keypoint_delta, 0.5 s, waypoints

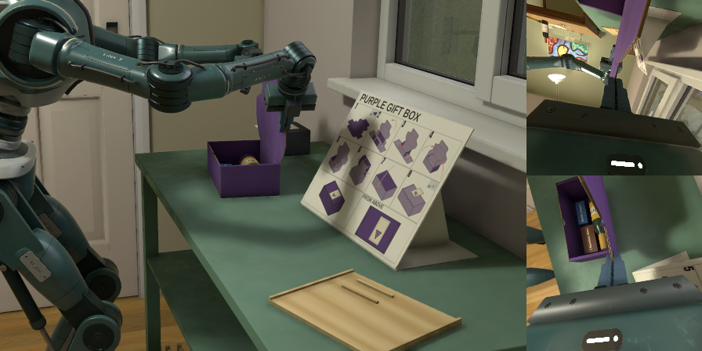R 56 399 1759, -11 83 55, 98 0 19, 2. L 2 331 2028, 19 19 -96, 98 0 19, 2. Base. Camera 581, 0 28 96, 100 -2 0

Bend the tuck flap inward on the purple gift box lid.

R500500500505499501496499499 L487502497506494502516503504 B500500500
